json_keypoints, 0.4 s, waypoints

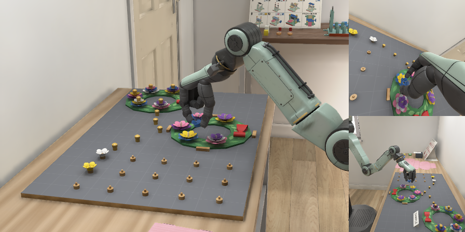R 636 -249 87, 3 -1 -100, 84 -54 3, 16, tips 19 31 149, 20 79 150, 8 53 87, -13 48 78. Camera 461 947 550, 18 -92 -35, -98 -18 -3
{"arm": {"points": [632.9, -247.1, 207.3, 621.4, -239.0, 86.8, 651.6, -258.3, 87.9], "thumb": [19.5, 31.1, 148.9], "index": [20.2, 79.3, 150.3], "middle": [8.3, 52.7, 87.3], "ring": [-13.5, 48.4, 77.8]}}

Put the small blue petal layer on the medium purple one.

{"arm": {"points": [593.2, -360.3, 207.0, 583.8, -351.1, 86.5, 607.6, -375.4, 87.6], "thumb": [19.5, 31.9, 148.7], "index": [20.3, 78.0, 150.1], "middle": [8.3, 52.6, 87.1], "ring": [-13.5, 48.4, 77.7]}}
